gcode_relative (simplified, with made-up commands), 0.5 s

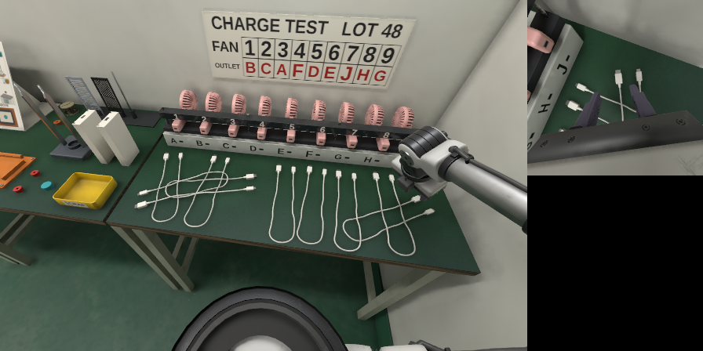R 621 -424 845, 21 -45 -87, -90 -43 1, 52. Base. Camera 248 -3 1344, 66 -2 -75, -4 -100 0

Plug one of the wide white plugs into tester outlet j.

G91 G1 X-0.5 Y-8.4 Z-7.6 A0.1 B-0.1 C-3.5 S24.6
